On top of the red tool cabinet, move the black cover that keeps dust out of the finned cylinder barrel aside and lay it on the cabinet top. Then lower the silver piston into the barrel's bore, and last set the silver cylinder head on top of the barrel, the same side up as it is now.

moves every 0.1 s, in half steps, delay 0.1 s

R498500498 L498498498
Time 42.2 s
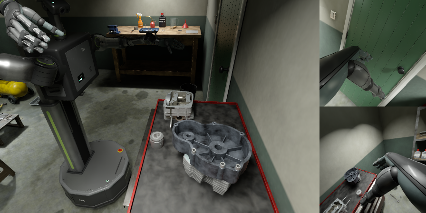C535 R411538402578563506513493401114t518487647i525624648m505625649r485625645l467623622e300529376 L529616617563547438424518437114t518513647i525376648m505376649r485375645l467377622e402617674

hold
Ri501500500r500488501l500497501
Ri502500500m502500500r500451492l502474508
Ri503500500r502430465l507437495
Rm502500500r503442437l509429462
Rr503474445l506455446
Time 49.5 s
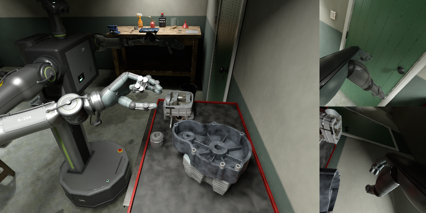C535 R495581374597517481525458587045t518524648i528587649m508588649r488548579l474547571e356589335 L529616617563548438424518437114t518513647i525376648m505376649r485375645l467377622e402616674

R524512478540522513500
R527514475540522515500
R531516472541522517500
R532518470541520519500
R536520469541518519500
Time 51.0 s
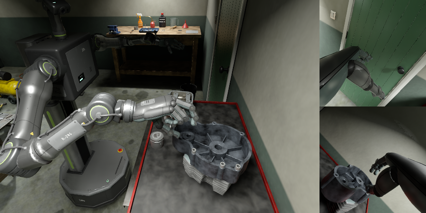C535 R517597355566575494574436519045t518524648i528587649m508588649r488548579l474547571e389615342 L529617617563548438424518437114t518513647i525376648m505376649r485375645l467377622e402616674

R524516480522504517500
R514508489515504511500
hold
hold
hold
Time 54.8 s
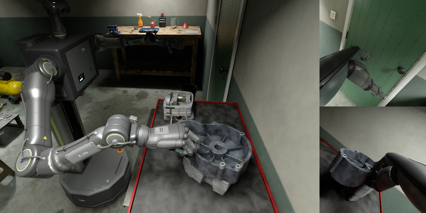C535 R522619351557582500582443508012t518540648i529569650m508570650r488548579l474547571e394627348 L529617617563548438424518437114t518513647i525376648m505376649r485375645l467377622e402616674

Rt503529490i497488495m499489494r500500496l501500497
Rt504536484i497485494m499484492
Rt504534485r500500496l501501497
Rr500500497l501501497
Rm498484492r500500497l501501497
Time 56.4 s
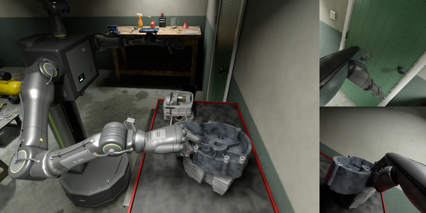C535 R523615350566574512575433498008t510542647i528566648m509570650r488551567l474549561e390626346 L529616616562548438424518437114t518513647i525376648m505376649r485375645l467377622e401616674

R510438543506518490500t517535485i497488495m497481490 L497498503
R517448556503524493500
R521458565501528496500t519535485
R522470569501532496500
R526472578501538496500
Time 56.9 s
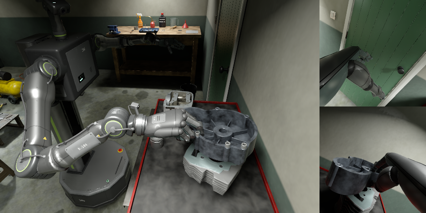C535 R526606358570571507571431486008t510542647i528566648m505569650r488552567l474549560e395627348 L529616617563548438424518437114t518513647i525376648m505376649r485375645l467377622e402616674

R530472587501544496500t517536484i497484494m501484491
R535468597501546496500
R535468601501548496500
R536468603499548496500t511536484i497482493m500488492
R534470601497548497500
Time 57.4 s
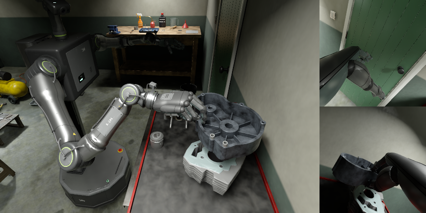C535 R533602374568572487564432465009t519541648i528569649m507565648r488552567l474549560e419640369 L529616616562548438424518437114t518513647i525376648m505376649r485375645l467377622e402616674

R534470601498548498500
R536470603498548498500
R538474604496548499500t505537484i496481493m498491495
R539482606496548499500
R539492606494550499500
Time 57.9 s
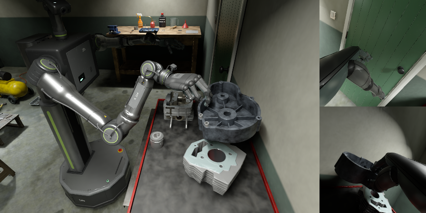C535 R541597393559573465550433445008t522540649i529569649m508564647r488552567l474549560e446644409 L529617617562548438424518437114t518513647i525376648m505376649r485375645l467377622e401616674

R539504606494550501500
R540516604494548501500
R539528600494546501500
R536538592494544499500
R531542581494538499500
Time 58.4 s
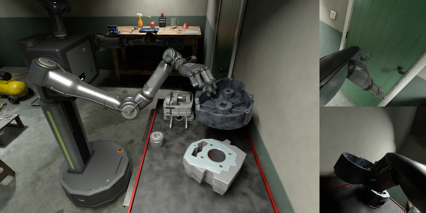C535 R549600414541574447530435430008t520541648i529569649m506565648r488552567l474549560e457635444 L529617617562548438424518437114t518513647i525376648m505376649r485375645l467377622e401616674

R527542572494534499500t504537484
R522540561494530499500
R518534551493526497500
R510524535495518497500
R503508520
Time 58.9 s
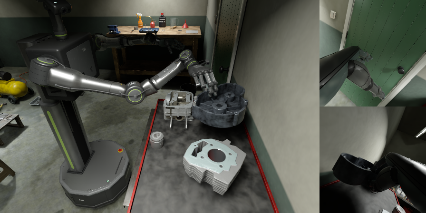C535 R555611428525574438512434426009t519541648i529569649m506565648r488552567l474549560e461622459 L529617617562548438424518437114t518513647i525376648m505376649r485375645l467377622e402616674

hold
hold
hold
R496492499
Rm500487493
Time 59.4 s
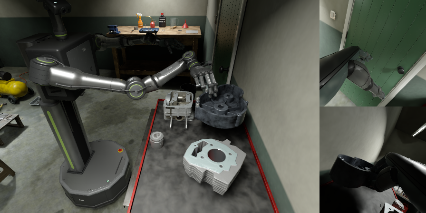C535 R556613431523575437509434425009t517541648i529569649m506568649r488552567l474549560e462619462 L529616617562548438424518437114t518513647i525376648m505376649r485375645l467377622e402615674

hold
R494496499
R496512501
R496534501496500499500
R498548502497500503500
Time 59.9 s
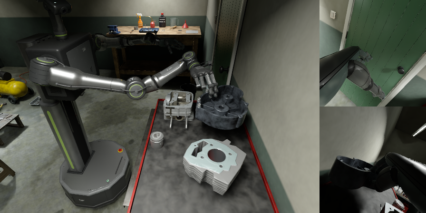C535 R556614431523575437509434425010t516541648i529569649m506568649r488552567l474549560e462619462 L529617617562548438424518437114t518513647i525376648m505376649r485375645l467377622e401615674

R498554500502500508500t510537484i495481492m500486492
R498550500507500513500
R498548498512500518500
R497542497514500515500
R495538495515500511500
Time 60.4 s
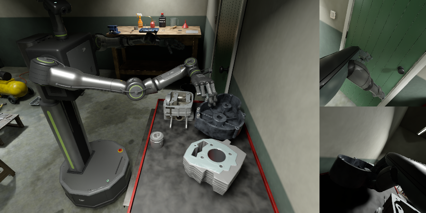C535 R557626431516579441514439422010t517541648i527569649m507568649r488552567l474549560e462620462 L529617617562548438424518437114t518513647i525376648m505376649r485375645l467377622e402616674

R495536495516500507500
R495534497516500507500
R495534497515500505500
R495534497515500505500i498483494
R495534495515500505500
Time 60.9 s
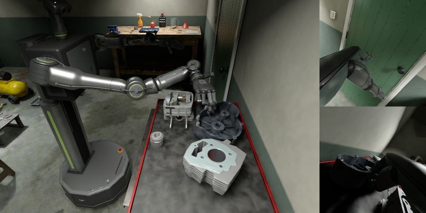C535 R557636431510588453519452414006t518543648i527567648m507568649r488552567l474549560e463617459 L529617617562548438424518437114t518513647i525376648m505376649r485375645l467377622e401615674

R495530495513500505500
R495520495t505532485m499486492
R495512497507500503500t503523491i497489496m499490495
Rt501506498i499497499m500497499
Rt500499500i500500499m500501500
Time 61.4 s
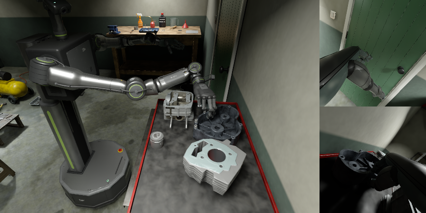C535 R557642431507592461520460411003t520546647i528566649m507567649r488552567l474549560e463617457 L529617617562547438424518437114t518513647i525376648m505376649r485375645l467377622e402616674

Rt500498500i501500500
Ri500500499m500501500
Rt500498500i500501500
Rt500496500i500503500m500503500
Rt499492500i500508500m500507499r500499502l500499502
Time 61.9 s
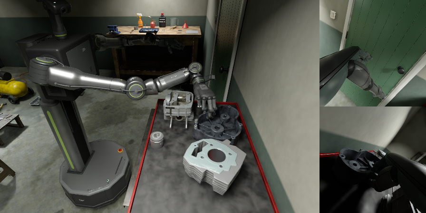C535 R557643431507592462520461410008t520543648i528568649m507569649r488552567l474549560e463617457 L529617617562547438424518437114t518513647i525376648m505376649r485375645l467377622e402616674

Rt499490500i500511500m500509499r500497507l501498507
R495496497t499489500i500512500m500511500r500498504l500499505
Rt499489501i500511501m500511501r500498507l500499503
Rt499491501i500508501m500508501r500499506l501498504
Ri500504500
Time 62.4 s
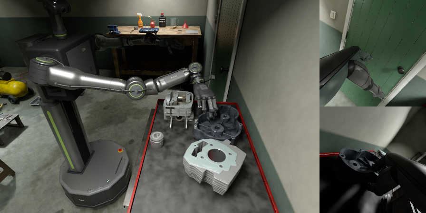C535 R557643431507592462520461410036t519529648i528583649m507583649r488549573l474548566e463617457 L529617617562547438424518437114t518513647i525376648m505376649r485375645l467377622e402616674

Rt500498500
Rr500500501l501501502
hold
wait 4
R493498497
R493498495
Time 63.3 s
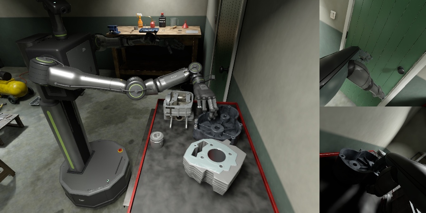C535 R557643431507592462520461410045t518524648i528587649m507587649r488548578l475547571e463617457 L529617617562547438424518437114t518513647i525376648m505376649r485375645l467377622e402616674

hold
hold
hold
R495494497
R495474497
R495444497
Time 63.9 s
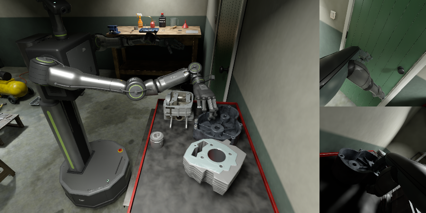C535 R557643431507592462520461410045t518524648i528587649m507587649r488548578l475547571e463618457 L529617617562547438424518437114t518513647i525376648m505376649r485375645l467377622e402616674

R494408493502498500500
R495388487505496497500t500499500i500501501m500502500
R494402464512492491500t500495500i500505501m500505500
R493430444519486485500t500492500i500508500m500508500
R491456426524482480500t500490500i500510500m500510500
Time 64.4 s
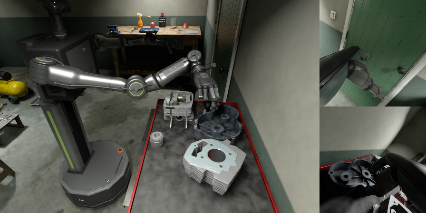C535 R557625428510593466522464409051t518522648i528590650m507590649r488548578l475547571e465613454 L529617617562547438424518437114t518513647i525376648m505376649r485375645l467377622e402616674

R488468412529478475500t500489500i500511500m500511500
R479472408531478472500t500491500i500509500m500509500
R460478409533476472500
R439486415531476474500
R415496425530478477500
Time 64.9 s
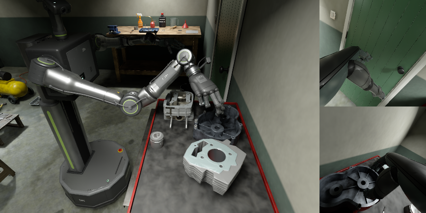C535 R554619412531595489532479407077t518508648i529604650m507604649r488548578l475547571e461624433 L529616617562547438424518437114t518513647i525376648m505376649r485375645l467377622e402616674

R397504435526480480500
R379512446524482480500
R366518453523484482500
R357524457521484485500
R355526459521484485500
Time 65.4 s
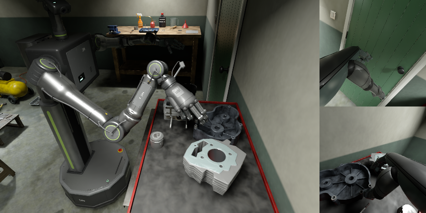C535 R532620400545589511542490410078t518508648i529604650m507604649r488548578l475547571e446641405 L529617617562547438424518437114t518513647i525376648m505376649r485375645l467377622e402616674

R353526460521484485500
R356526461522484487500
R364524463520486489500
R377522467518486490500
R402516473517490492500
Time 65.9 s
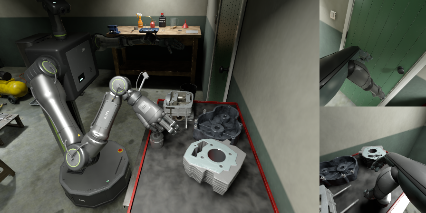C535 R504625393553581527550496414078t518508648i529604650m507604649r488548578l475547571e417648373 L529616617562547438424518437114t518513647i525376648m505376649r485375645l467377622e402616674

R428512482513492495500
R458506489
R482504494504498499500
hold
hold
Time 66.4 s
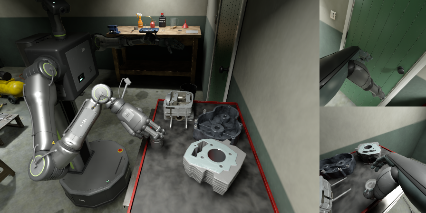C535 R492628391554577535554500416078t518508648i529604650m507604649r488548578l475547571e395641355 L529616617563547438424518437114t518513647i525376648m505376649r485375645l467377622e402616674

hold
R498500498
R496516499
R496534499
R496544499
R496544499
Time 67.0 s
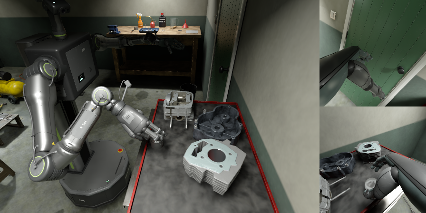C535 R492631391554577535554500416078t518508648i529604650m507604649r488548578l475547571e393643356 L529616617562548438424518437114t518513647i525376648m505376649r485375645l467377622e402616674

R498538500
R498534500
R498532500
R498530498
R498522498
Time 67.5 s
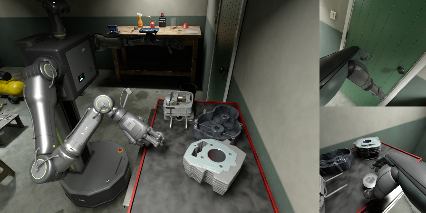C535 R492639391554577535554500416078t518508648i529604650m507604649r488548578l475547571e390650359 L529616617562548438424518437114t518513647i525376648m505376649r485375645l467377622e402616674

hold
hold
Rt500501500m500498500
Rt500505500i500496500m500495500
hold
Ri500496500m500495500
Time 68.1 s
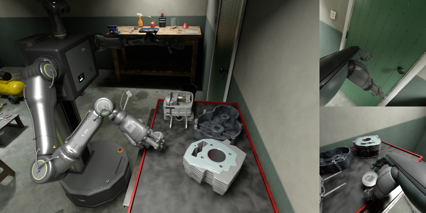C535 R492641391554577535554500416075t518509648i529603650m507602650r488548578l475547571e388653361 L529616617563548438424518437114t518513647i525376648m505376649r485375645l467377622e402616674

Rt500503500i500496500m500495500
Rt500503500i500496500m500494500
Rt500503500i500496500m500494500
Rt500503500i500495500m500494500
Rt500504500i500495500m500494500
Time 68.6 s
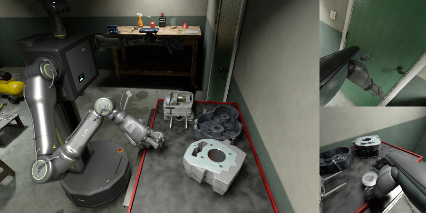C535 R492641391554577535554500416062t518515648i528596650m507593650r488548578l475547571e388653361 L529616617563547438424518437114t518513647i525376648m505376649r485375645l467377622e402616674

Rt500504500i500495500m500494500
Rt500499500i500494500m500494500
Ri500494500m500499500
Ri500494500m500500499
Rt500502500i500498500m500498499
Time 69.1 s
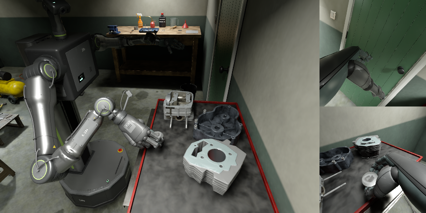C535 R492641391554577535554500416055t518515648i529588650m507587650r488548578l475547571e388652361 L529616617563548438424518437114t518513647i525376648m505376649r485375645l467377622e402616674

Rt501515498i499494498m500492497r500500499l500500499
Rt502529495i498487497m500486496r500500496l500500497
Rt503538491i498482495m500483494
Rr500500496l501501497
Ri498481495m499482494r500500497l501501497
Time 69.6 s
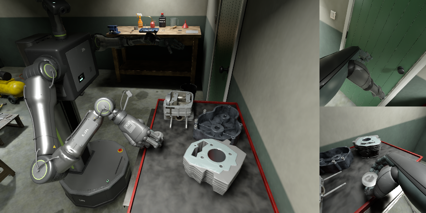C535 R492641391554577535554500416050t518517648i528586649m507585649r488548575l475547568e388653361 L529616617563548438424518437114t518513647i525376648m505376649r485375645l467377622e402616674

Rr500500497l501501497
Rr500501497l500501497
Rt502537491r500501497l500501497
hold
Rr500501497l500501497
